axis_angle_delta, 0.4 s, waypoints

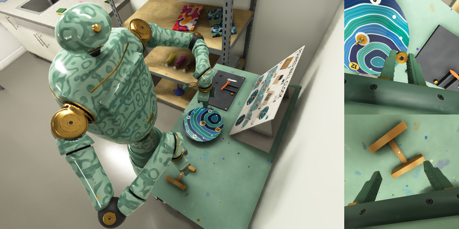R 354 -156 99, -1 -1 -100, -87 50 1, 80. L 364 182 96, 1 0 -100, -10 100 0, 21. Base. Camera 571 -381 903, -35 46 -82, 91 38 -18

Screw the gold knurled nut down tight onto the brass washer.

right position: 0.0 0.0 0.0; rotation: 0.96 0.15 -0.23 0.1
left position: 0.7 -8.0 0.8; rotation: -0.02 0.00 1.00 23.7; gripper: 0.0
base: 0.0 0.0 0.0
